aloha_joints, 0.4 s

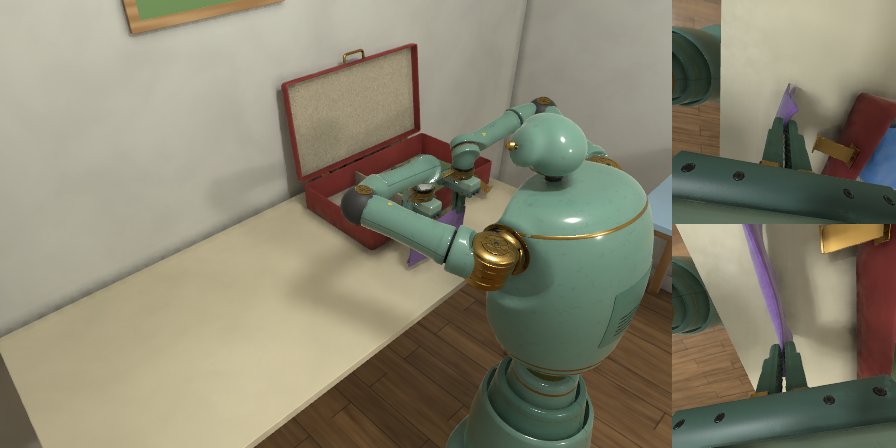R joints 116 34 -103 118 -111 96 -36, 428 -117 145, 1 -1 -100, 100 -2 1, 6. L joints 112 24 -99 112 128 -99 26, 430 61 145, 1 1 -100, 100 -2 1, 4. Torso joints 256. Base. Camera -349 1022 1037, 63 -52 -57, -66 -75 -4
[1.963, 0.421, -1.727, 1.953, 2.232, -1.732, 0.452, 0.04, 2.029, 0.594, -1.805, 2.063, -1.938, 1.678, -0.625, 0.05, 0.256, 0.000, 0.000, 0.000]

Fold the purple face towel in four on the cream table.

[2.085, 0.422, -1.692, 1.932, 2.341, -1.787, 0.452, 0.00, 2.139, 0.597, -1.756, 2.041, -1.886, 1.753, -0.683, 0.06, 0.256, 0.000, 0.000, 0.000]
